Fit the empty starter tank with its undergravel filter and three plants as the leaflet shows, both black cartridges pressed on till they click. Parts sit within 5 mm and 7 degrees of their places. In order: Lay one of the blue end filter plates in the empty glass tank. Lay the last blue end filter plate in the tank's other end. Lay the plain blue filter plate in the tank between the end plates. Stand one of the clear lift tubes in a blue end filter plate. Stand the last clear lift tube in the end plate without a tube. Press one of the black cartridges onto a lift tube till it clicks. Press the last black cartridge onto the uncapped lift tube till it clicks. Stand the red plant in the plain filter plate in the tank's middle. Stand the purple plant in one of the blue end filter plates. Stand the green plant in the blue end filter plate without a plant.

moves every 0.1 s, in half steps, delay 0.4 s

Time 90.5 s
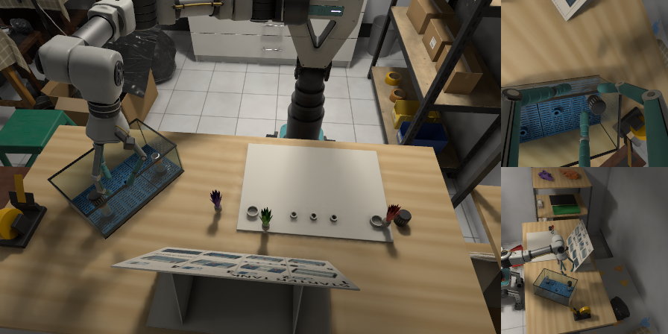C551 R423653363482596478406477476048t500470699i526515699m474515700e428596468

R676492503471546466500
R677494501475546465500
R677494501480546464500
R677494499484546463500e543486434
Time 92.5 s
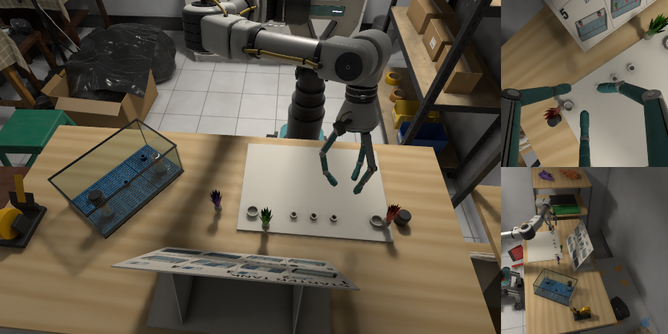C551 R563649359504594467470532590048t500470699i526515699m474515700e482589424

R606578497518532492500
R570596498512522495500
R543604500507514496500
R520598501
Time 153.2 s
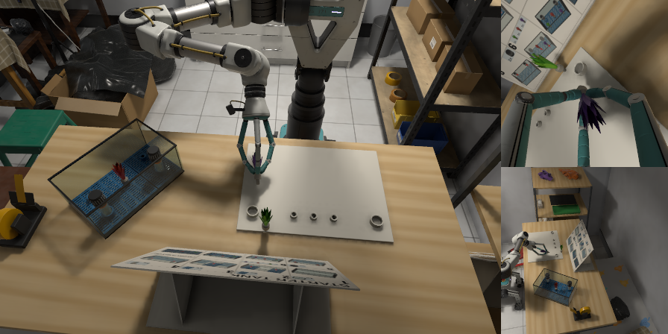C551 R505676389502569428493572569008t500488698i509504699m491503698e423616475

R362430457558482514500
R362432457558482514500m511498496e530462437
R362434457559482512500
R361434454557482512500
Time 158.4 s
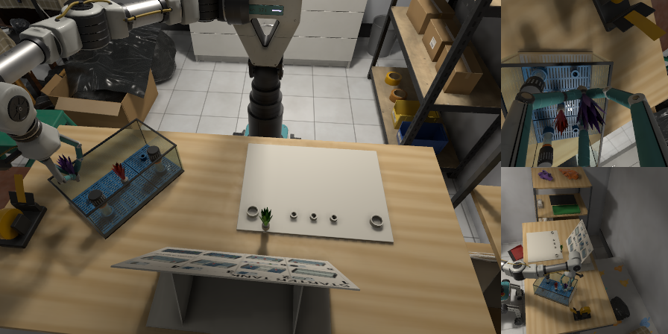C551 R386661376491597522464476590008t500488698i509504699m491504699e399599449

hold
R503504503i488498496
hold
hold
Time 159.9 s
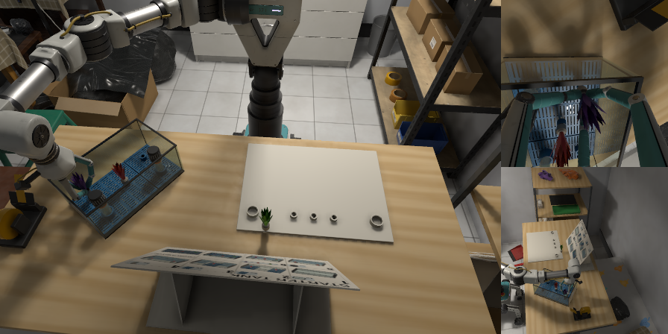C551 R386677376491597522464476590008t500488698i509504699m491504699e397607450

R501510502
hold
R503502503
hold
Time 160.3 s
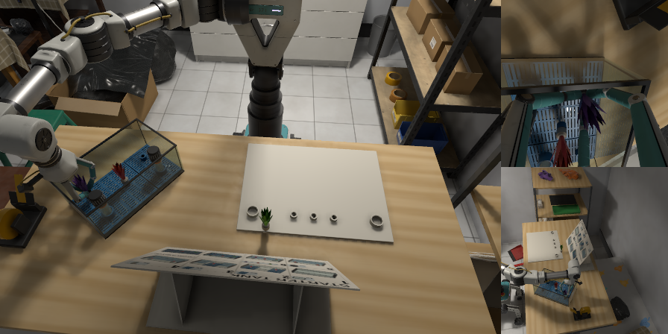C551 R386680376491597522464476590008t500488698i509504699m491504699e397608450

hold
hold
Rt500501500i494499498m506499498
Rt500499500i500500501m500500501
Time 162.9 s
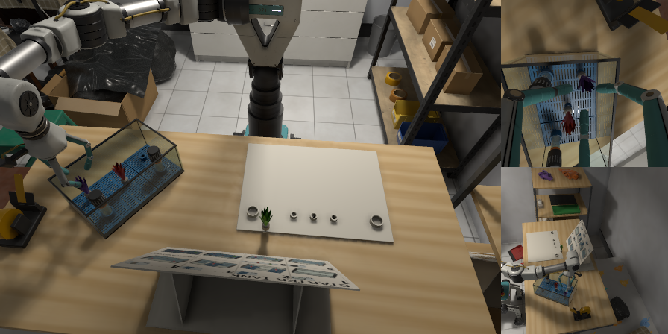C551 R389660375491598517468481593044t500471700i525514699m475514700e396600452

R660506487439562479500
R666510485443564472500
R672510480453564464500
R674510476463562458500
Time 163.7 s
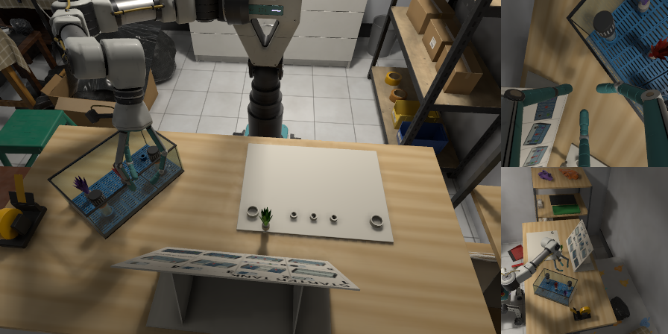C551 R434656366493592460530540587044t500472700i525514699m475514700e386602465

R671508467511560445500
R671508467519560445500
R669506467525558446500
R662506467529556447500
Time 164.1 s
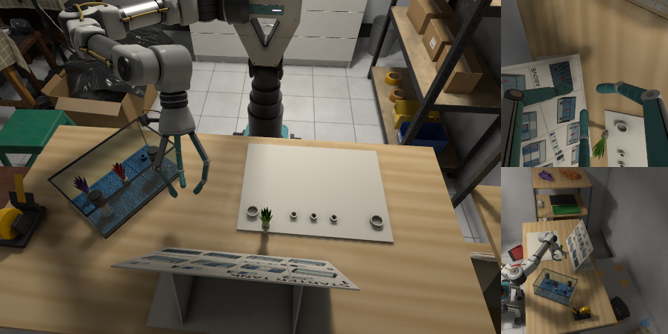C551 R465657360502587451570533563044t500472700i525514699m475514700e394603454

R642506473530548454500
R612504478525538465500
R576502485518526476500
hold
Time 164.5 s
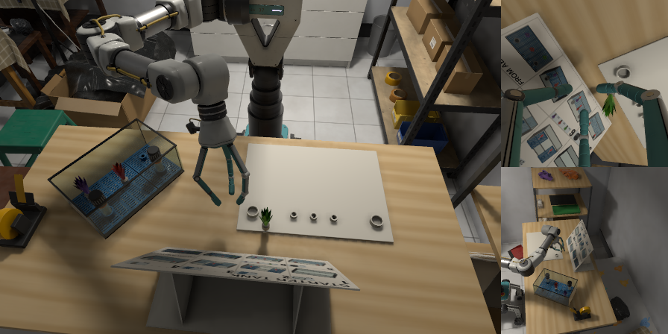C551 R493659355514590458593503538044t500472700i525514699m475514700e410605439

hold
R506498501
hold
hold
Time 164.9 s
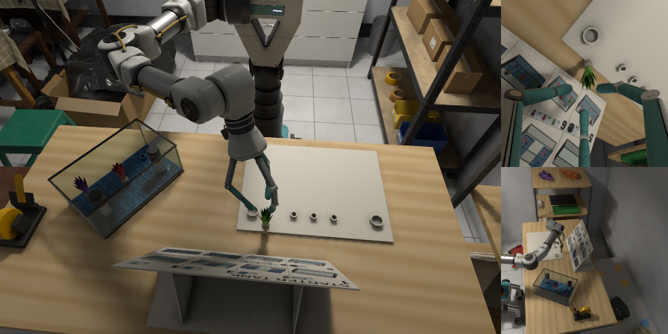C551 R511660351523591467597481517044t500472700i525514699m475514700e424609430

hold
R501520502t500498500i502501501m498501500
R501544502
R501572502i501501500m499501500
R502588500
R502596500e495546503
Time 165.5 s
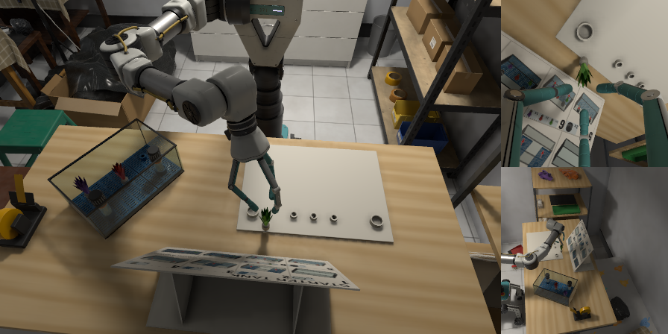C551 R512660351525591467597479515044t500472700i525514699m475514700e425609429

R502598500
R501586502
R501568502
R503542503
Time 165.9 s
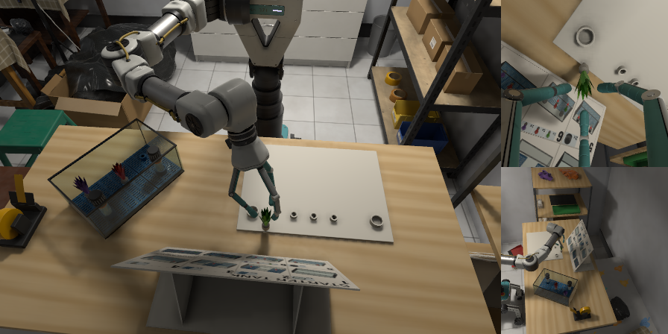C551 R512668351525591467597479515047t500470700i526515700m474515700e424614430

hold
hold
hold
hold
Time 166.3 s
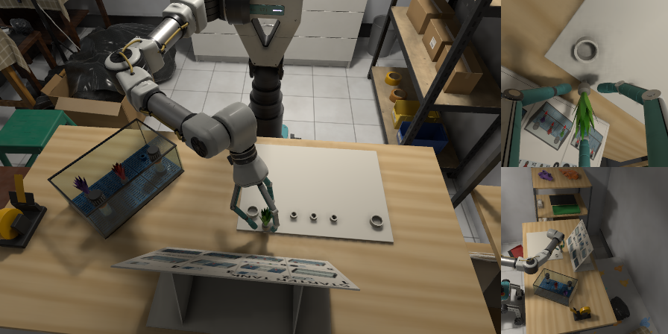C551 R512684351525591467597479515047t500470700i526515699m474515700e424621430

Rt500504500i498499500m503499500
Rt500506500i496498500m505497500
Rt500506500i496498500
Rt500506500i496498500m505497500
Rt500506500i496498500m505497500
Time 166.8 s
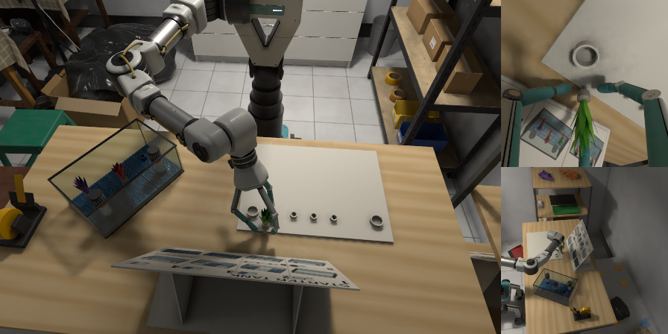C551 R512687351525591467597479515047t500470700i526515699m474515700e424622430

Rt500506500i496498500m505497500
Rt500506500i496498500m505497500
Rt500506500i496498500m505497500
Rt500506500i496498500m505497500
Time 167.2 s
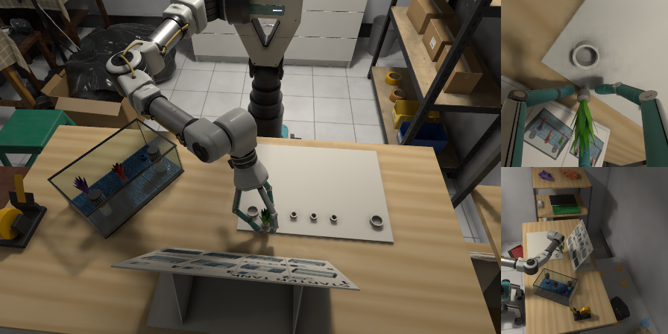C551 R512687351525591467597479515037t500476700i522513699m479512700e424622430

Rt500506500i496498500m505497500
Rt500503498i496497498m504498498
Rt500507497i491494496m509495496
Rt500510495i485491494m514493494
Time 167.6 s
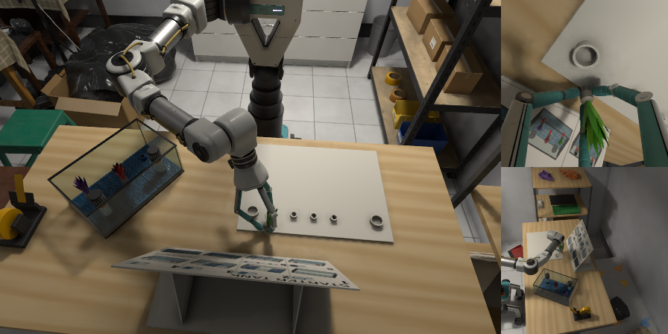C551 R512687351525591467597479515022t500484700i517510699m485508700e424622430

Rt500511496
R501494502
R499478504500498502500t500509497i486491495
R494460507497496503500
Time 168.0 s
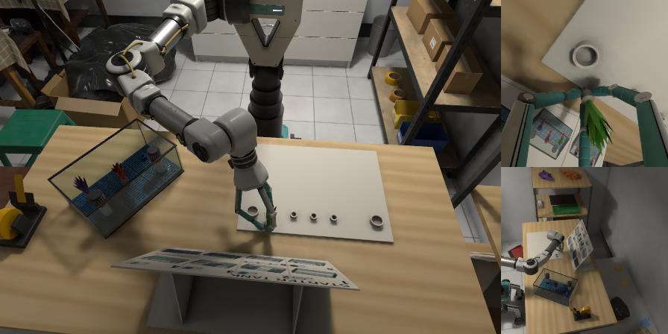C551 R512687351525591467597479515017t500488699i516510699m488507699e424622430

R474448521491484512500
R452448538483472521500
R422448557472454532500
R400448574465442543500
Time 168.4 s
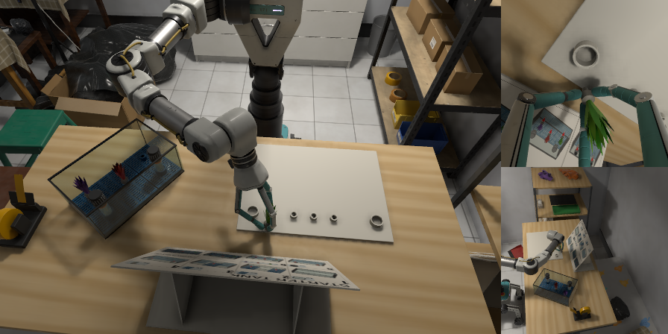C551 R512687351525591467597479515016t500489699i516510699m489507699e424622430

R385448585463434553500e390446580
R379450592463430559500e392448589
R377450592471430561500e396450596
R375450591479428561500m513495495e403456604
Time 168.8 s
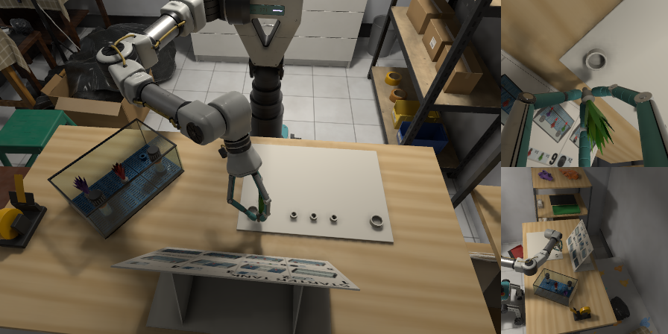C551 R505678355521590463595490529016t500489699i516510699m489506699e417617434

R376446587490428559500e412458608
R374446587500426558500
R377446583514426553500
R378448579526424547500
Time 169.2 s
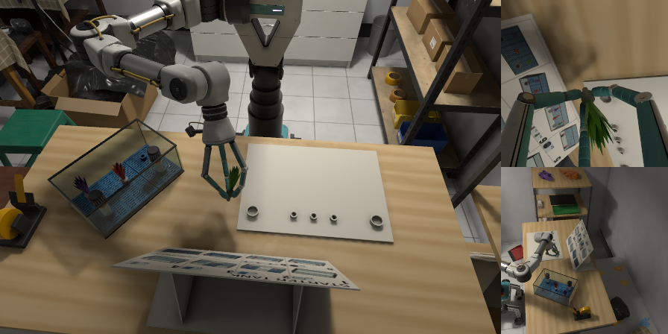C551 R488671366512586451579521557016t500489699i516510699m489506699e400608447

R384448573534426539500
R389450566540426530500
R397452559546430521500
R402454556550432516500
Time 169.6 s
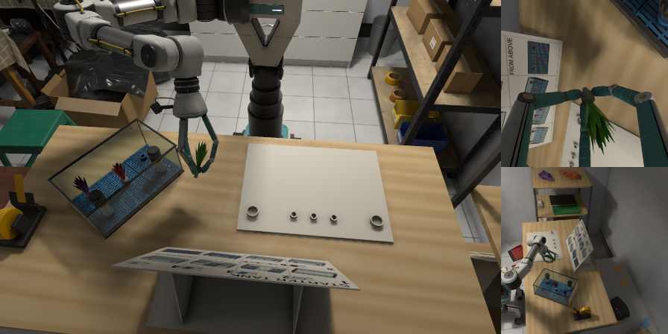C551 R467663380504586448540546579016t500489699i516509699m489507699e386602465

R407456554551432510500
R409460552552432504500e502488500
R410464550552434498500
R412472551551436494500
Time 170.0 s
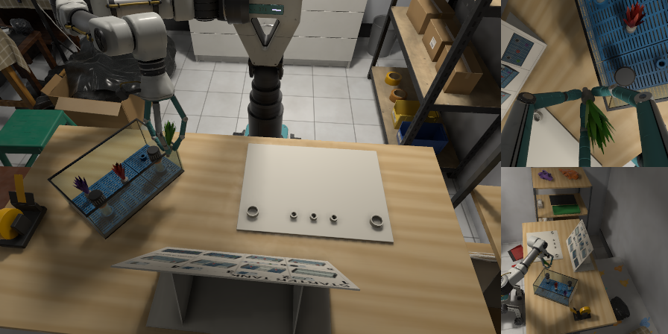C551 R447656393503594466496534594016t500489699i516509699m489507699e380601476

R419488546546440490500e504494491
R429506540542448490500e506488493
R450526529529462491500t501508498i485492495m513495496e503488497
R471534520518478494500e500496500
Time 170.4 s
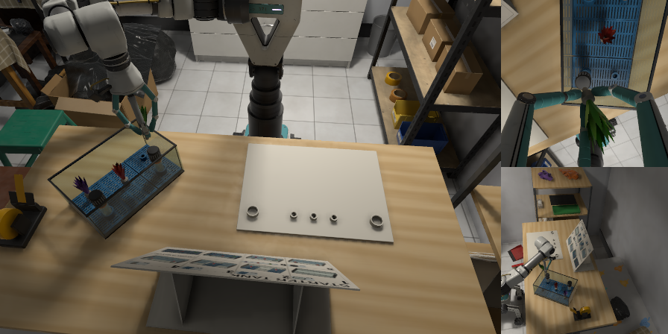C551 R432650403505600495460506591016t500489699i516509699m489507699e380599477

R487530511e499500506
R497518505
R500506502500498502500
hold
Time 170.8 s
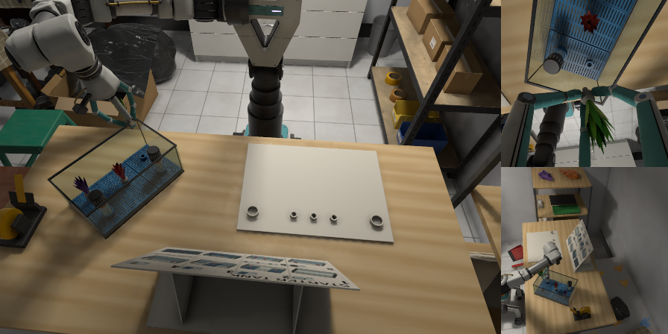C551 R419649411507597522433488573016t500489699i516509699m489507699e381597476

hold
R504498501
R504498501500504500500
R504502499503518505500
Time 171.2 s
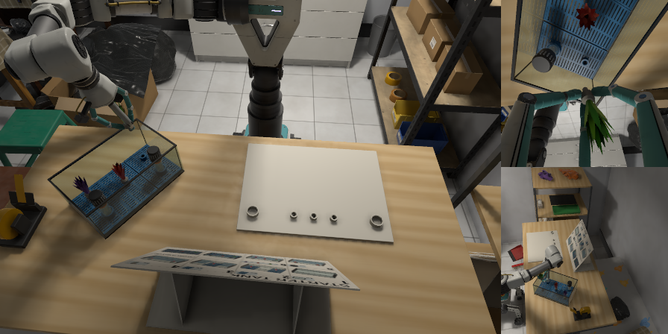C551 R416653413508596528428486568016t500489699i516510699m489507699e380597476

R505510497507536512500
R507524496514556520500
R508534494517570525500
R508550494513560522500
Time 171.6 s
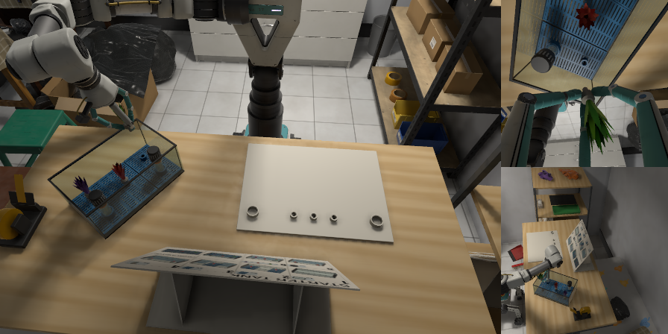C551 R416654414507596528428485568016t500489699i516510699m489507699e380597476

R505564497508540516500
R504584501504520509500
R504596501t501508497i484492494m512496496
R502594500e496532499
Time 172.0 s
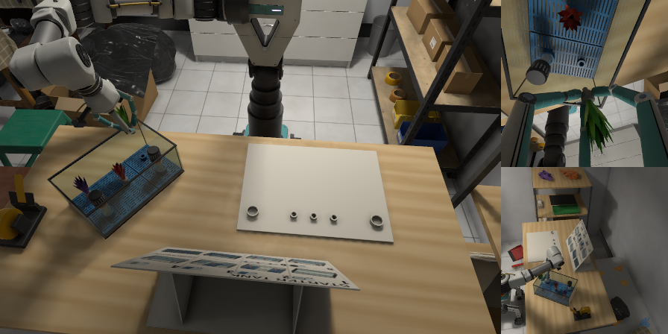C551 R416657413507595532449476582016t500489699i516510699m489507699e382598473

R501578502e499522496
R501548502e498516501
Re498512501
hold
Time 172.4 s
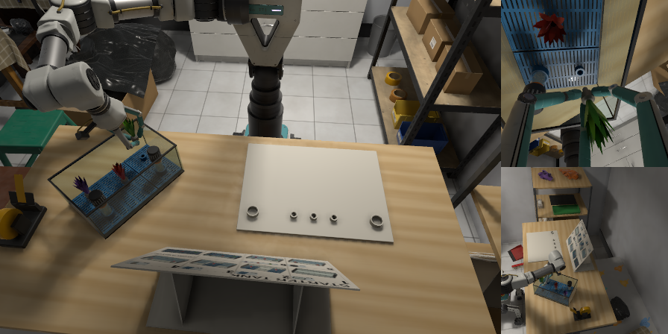C551 R417669412506594535466469589016t500489699i516510699m489507699e382602471

hold
hold
hold
R503500503
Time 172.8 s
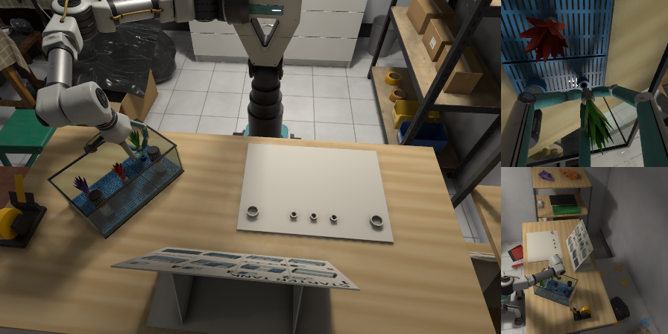C551 R417679412506594535466469589016t500489699i516510699m489507699e382605471

R503504503502500499500
R503508503
R503510503
R503512503
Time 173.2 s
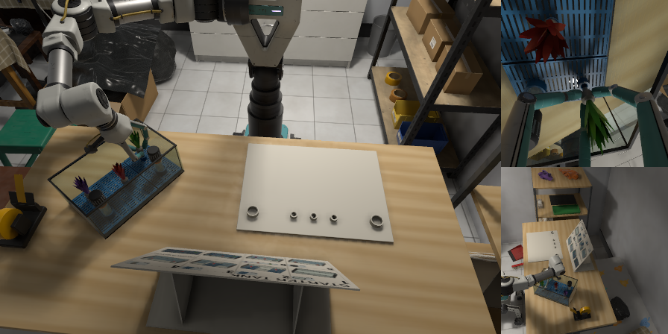C551 R417680412506594534466469589016t500489699i516510699m489507699e382605471

R503512503
R501512502
R502512500
R502512500
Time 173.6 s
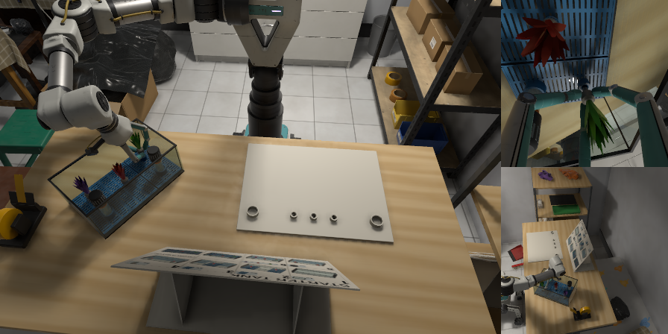C551 R417681413507593535466469589016t500489699i516510699m489507699e382606471

R502512500
R501510502
hold
hold
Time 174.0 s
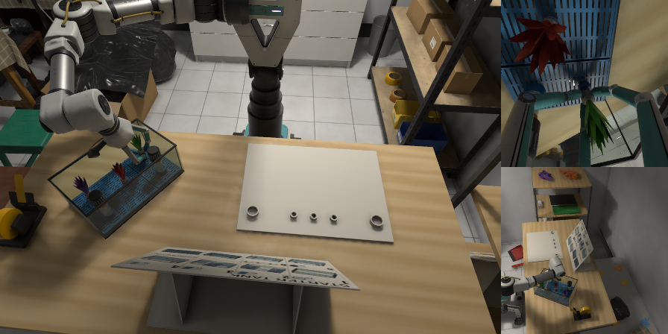C551 R417684413507593536466469589016t500489699i516510699m489507699e382606471

hold
hold
Rt500503499i492495497m506498498
R502498500t500500501i500500501m500500501
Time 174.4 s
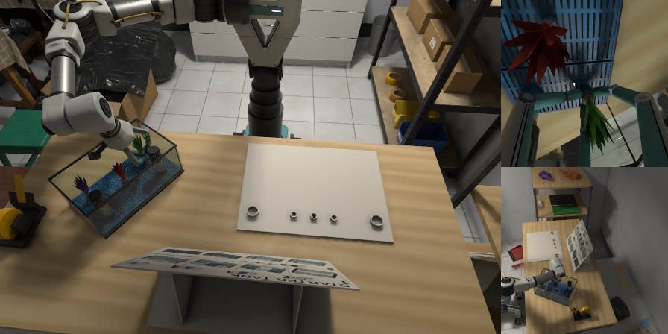C551 R417686413507593535466469589016t500489699i516510699m489507699e382607471

Rt500499500i501501500m499501500
Rt500499500i501501500m499501500
Rt500498499i501501499m499501499
Rt500497500i502501500m498501500
Rt500489500i507504500m492504500
Rt500487500i509505500m489506500
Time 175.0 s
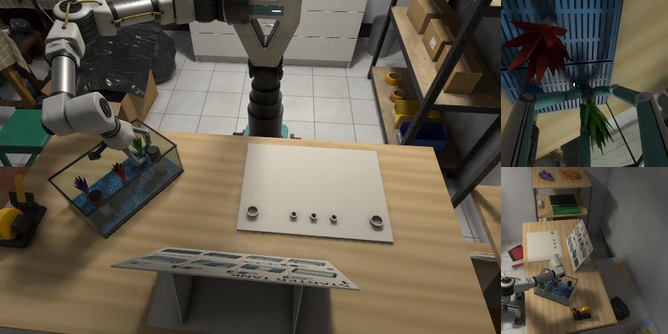C551 R417686413507593535466469589019t500488700i517511700m487508700e382607471

Rt500490500i506503500
Ri502500500m496502500
Ri500499500
Rt500499500m499500500
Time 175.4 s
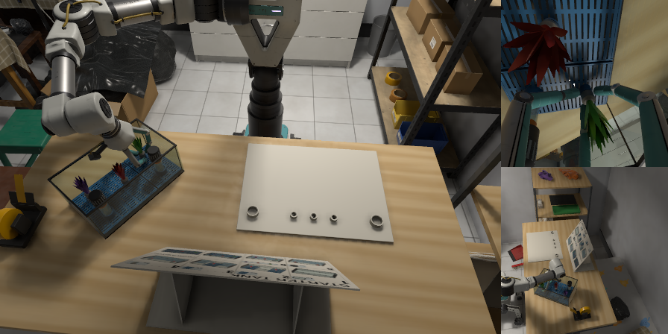C551 R417686413507593535466469589027t500482699i520513699m484510699e382607471

R504496501
Ri499500500
R502496499i498499500m498501500
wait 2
R502498499
R502488499m501500500
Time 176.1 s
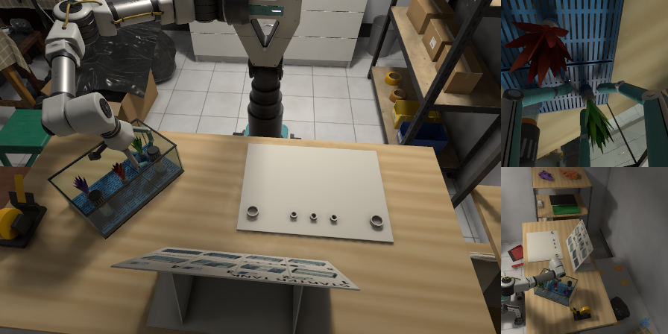C551 R417686412507593535466469589044t500472699i526515699m476514699e382607470

R502472499
R502446500
R502414500e504468501
R503390503
R504376507498500500500
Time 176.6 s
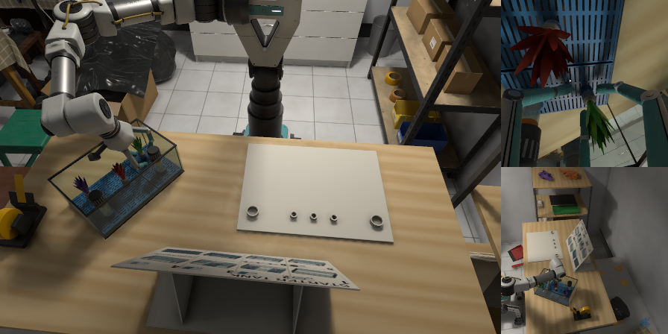C551 R417685412507593536466469589044t500472699i524514699m475515699e382607470

R510372519489500503500
R516374537477498509500
R527380558464498514500
R535392578450498519500
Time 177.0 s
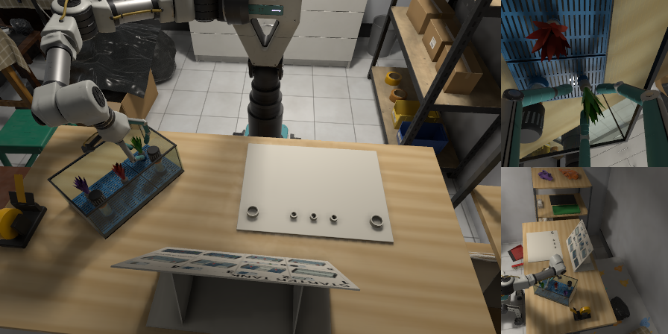C551 R417677412507593535466469589044t500472699i524514699m476515699e382603471

R540408590443498521500
R543424595439498522500
R542442588444500519500
R535456574453500515500
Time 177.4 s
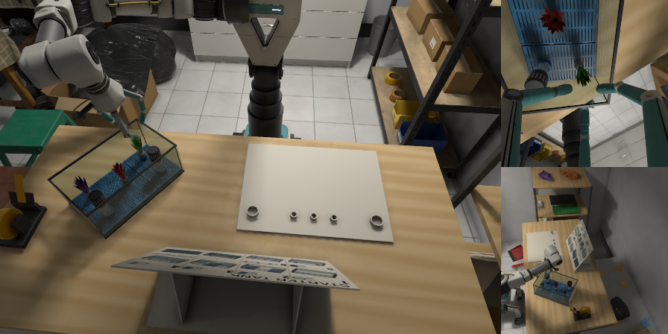C551 R418655415503597525466477591044t500472699i524514699m476515699e380597478

R527472552467500510500
R515484530
hold
hold
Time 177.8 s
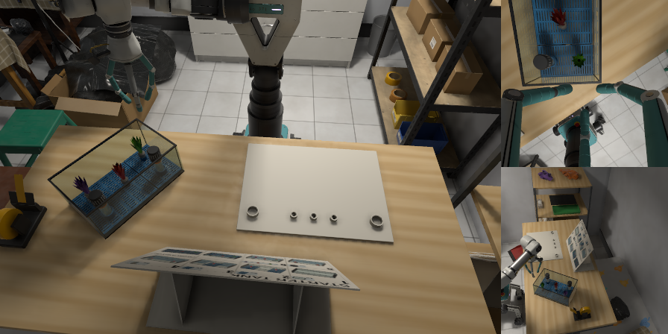C551 R423643426492600497467500594044t500472699i524514699m476515699e374596495

hold
hold
hold
hold
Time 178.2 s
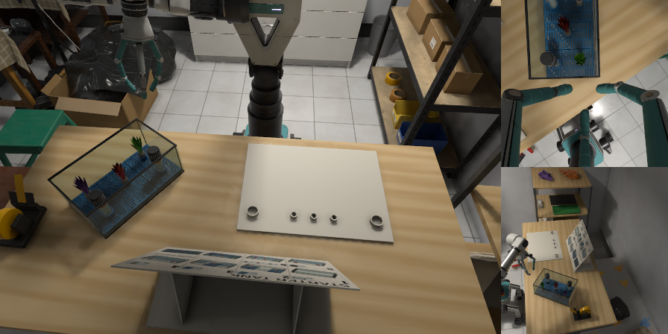C551 R426639432487597479466516593044t500472699i524514699m476515699e372597502

hold
hold
hold
hold
hold
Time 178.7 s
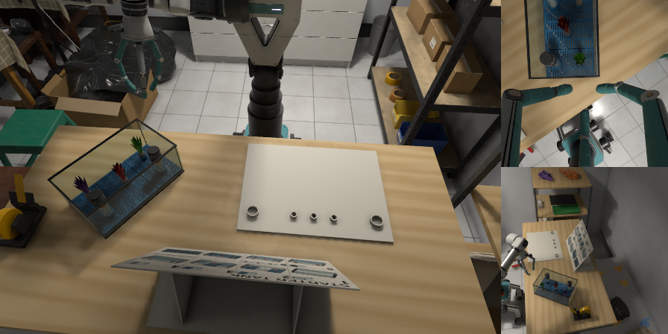C551 R426639433487597479466516593044t500472699i524514699m476515699e372597502

hold
R504498501500500502500
hold
hold
R501496502
R501496502
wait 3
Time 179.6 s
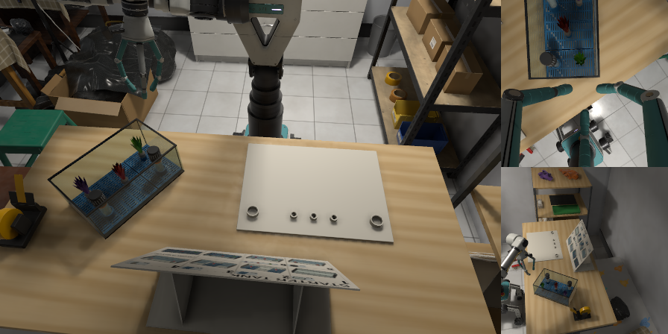C551 R426639433486597479466516593044t500472699i524514699m476515699e373597502

hold
hold
hold
hold
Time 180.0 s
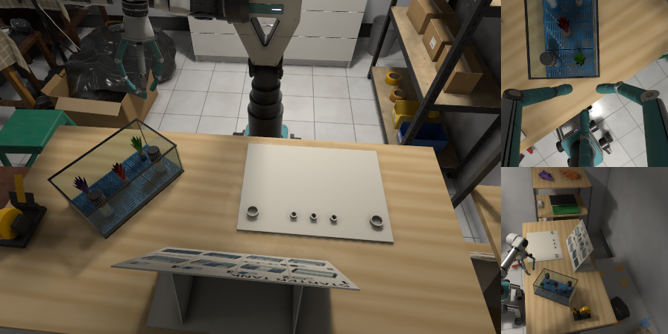C551 R426639433486597479466516593044t500472699i524514699m476515699e373597502

done
